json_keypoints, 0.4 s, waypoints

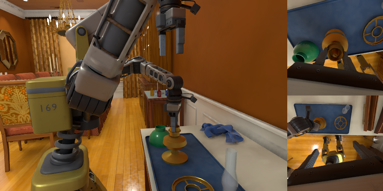R 320 -118 1255, 0 0 -100, 0 -100 0, 110. L 415 29 921, 0 0 -100, -62 -79 0, 46. Base. Camera 38 -652 1217, 32 93 -18, 94 -33 -4
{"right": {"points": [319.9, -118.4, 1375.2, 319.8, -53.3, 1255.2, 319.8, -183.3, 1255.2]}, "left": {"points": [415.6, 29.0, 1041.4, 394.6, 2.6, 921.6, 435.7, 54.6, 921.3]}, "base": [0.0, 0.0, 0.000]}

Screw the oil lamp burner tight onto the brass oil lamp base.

{"right": {"points": [320.2, -118.5, 1374.9, 320.0, -53.5, 1254.9, 320.0, -183.5, 1254.8]}, "left": {"points": [415.8, 29.0, 1041.4, 393.6, 10.7, 921.5, 436.8, 46.7, 921.3]}, "base": [-0.1, 0.0, 0.000]}
